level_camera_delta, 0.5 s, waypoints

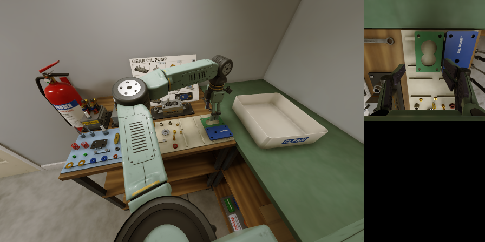R 155 430 504, -1 100 0, 22 0 -98, 86. Camera 511, 0 70 71, 100 0 0

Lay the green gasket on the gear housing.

R520526491500500499500
